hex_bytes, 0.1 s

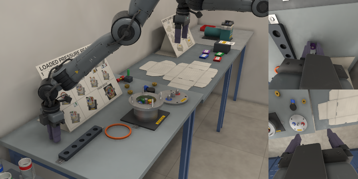R 246 411 1480, 0 100 0, 47 0 88, 94. L -306 671 964, 0 100 0, -72 0 69, 21. Base. Camera 1510, 0 43 90, 100 -1 0

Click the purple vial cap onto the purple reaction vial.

800800800800800800000801800799800800800D61800800800
